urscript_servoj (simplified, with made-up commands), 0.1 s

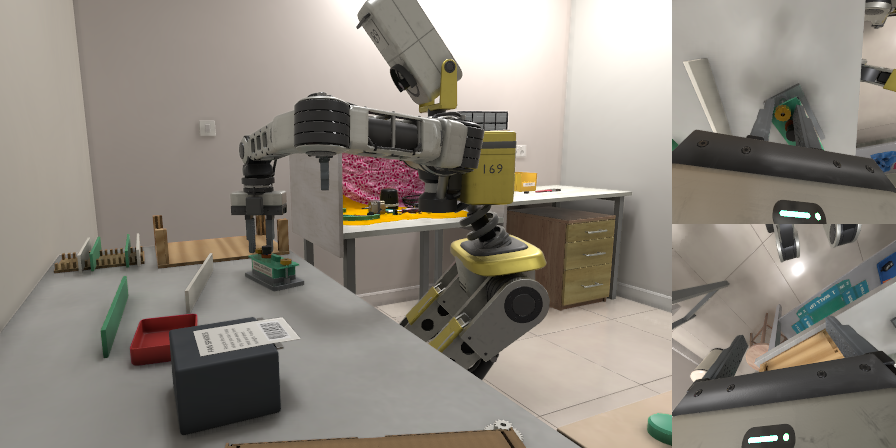R joints 99 52 -75 130 -71 103 -99, 309 -171 915, 0 0 -100, 0 100 0, 110. L joints 99 35 -102 100 -84 82 -33, 446 130 806, 0 0 -100, -99 12 0, 28. Torso joints 261. Base. Camera 284 1124 1022, 0 -99 -17, -100 1 -2
right: servoj([1.7288, 0.9017, -1.3073, 2.2616, -1.2414, 1.8009, -1.7302])
right: rq_move(0)
left: servoj([1.7287, 0.6117, -1.7770, 1.7474, -1.4667, 1.4369, -0.5763])
left: rq_move(190)
set_torso([0.261])
set_base([0.000, 0.000, 0.0000])

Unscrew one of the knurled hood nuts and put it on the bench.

right: servoj([1.7322, 0.9002, -1.3051, 2.2592, -1.2371, 1.8037, -1.7296])
left: servoj([1.7457, 0.6114, -1.7919, 1.7503, -1.4543, 1.4287, -0.6782])
left: rq_move(255)
set_torso([0.260])
set_base([0.000, 0.000, 0.0001])
